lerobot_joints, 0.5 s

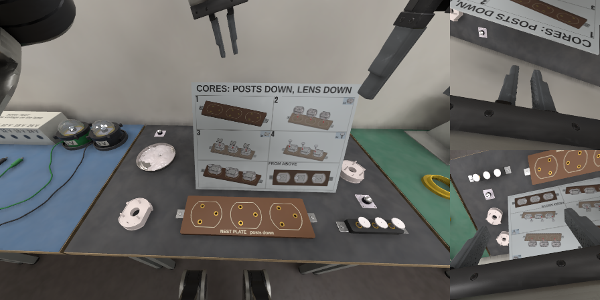R joints -9 132 41 111 -41 95 -137, 316 -250 1132, 0 0 -100, 0 100 0, 110. L joints 119 -1 -100 35 -55 96 -141, 548 -8 1126, 5 -24 -97, 1 97 -24, 20. Torso joints 342. Base. Head 0 46. Camera 121 0 1216, 70 0 -72, 0 -100 0
{"right_j1.pos": -8.9, "right_j2.pos": 132.1, "right_j3.pos": 40.5, "right_j4.pos": 111.3, "right_j5.pos": -41.4, "right_j6.pos": 95.3, "right_j7.pos": -137.3, "right_grip.pos": 100, "left_j1.pos": 118.5, "left_j2.pos": -1.3, "left_j3.pos": -99.8, "left_j4.pos": 35.2, "left_j5.pos": -55.3, "left_j6.pos": 96.3, "left_j7.pos": -140.6, "left_grip.pos": 18, "t1.pos": 341.5, "forward.pos": 0.0, "left.pos": 0.0, "turn_left.pos": 0.0, "pan.pos": 0.1, "tilt.pos": 45.8}

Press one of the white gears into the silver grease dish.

{"right_j1.pos": -4.7, "right_j2.pos": 130.5, "right_j3.pos": 35.2, "right_j4.pos": 112.4, "right_j5.pos": -43.1, "right_j6.pos": 95.4, "right_j7.pos": -134.6, "right_grip.pos": 100, "left_j1.pos": 118.6, "left_j2.pos": -1.4, "left_j3.pos": -99.8, "left_j4.pos": 35.1, "left_j5.pos": -55.2, "left_j6.pos": 96.3, "left_j7.pos": -140.6, "left_grip.pos": 18, "t1.pos": 341.2, "forward.pos": 0.0, "left.pos": 0.0, "turn_left.pos": 0.0, "pan.pos": 0.0, "tilt.pos": 45.7}
